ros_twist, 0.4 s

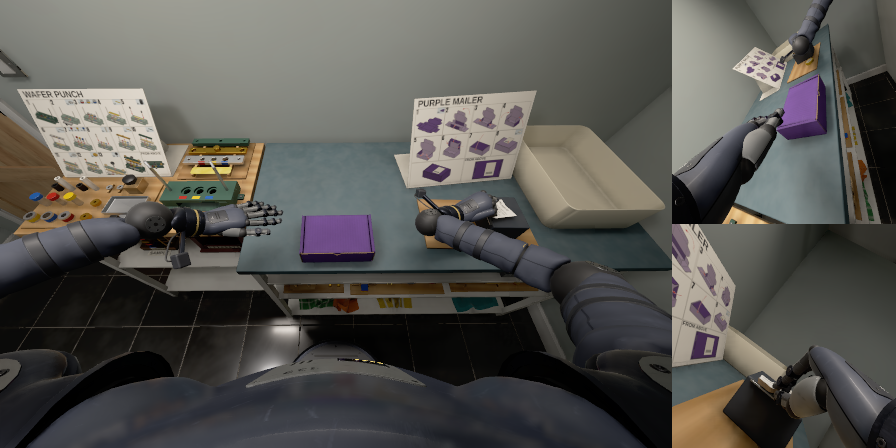R 544 -452 985, 25 -73 -64, 21 -61 77, 0, tips 15 39 124, 23 50 125, 6 52 124, -10 40 61, -21 40 56. L 424 232 1005, 9 -15 -99, -51 84 -17, 28, tips 55 -104 74, 26 -140 102, 4 -153 102, -18 -145 97, -40 -122 85. Base. Head 0 57. Camera 120 0 1547, 54 0 -84, 0 -100 0

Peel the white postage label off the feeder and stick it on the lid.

right_twist: {linear: {x: -0.002, y: -0.035, z: 0.122}, angular: {x: 0.00, y: 0.00, z: 0.00}}
right_gripper: {position: 0.000}
right_thumb: {thumb_x: 0.000, thumb_y: 0.000, thumb_z: 0.000}
right_index: {index_x: 0.000, index_y: 0.000, index_z: 0.000}
right_middle: {middle_x: 0.000, middle_y: -0.005, middle_z: -0.003}
right_ring: {ring_x: 0.000, ring_y: 0.000, ring_z: -0.007}
right_little: {little_x: 0.000, little_y: 0.001, little_z: -0.006}
left_twist: {linear: {x: 0.000, y: 0.000, z: 0.000}, angular: {x: 0.00, y: 0.00, z: 0.00}}
left_gripper: {position: 0.028}
left_thumb: {thumb_x: 0.000, thumb_y: 0.000, thumb_z: 0.000}
left_index: {index_x: 0.000, index_y: 0.000, index_z: 0.000}
left_middle: {middle_x: 0.000, middle_y: 0.000, middle_z: 0.000}
left_ring: {ring_x: 0.000, ring_y: 0.000, ring_z: 0.000}
left_little: {little_x: 0.000, little_y: 0.000, little_z: 0.000}
cmd_vel: {linear: {x: 0.000, y: 0.000}, angular: {z: 0.000}}
head: {pan: 0.00, tilt: 0.00}
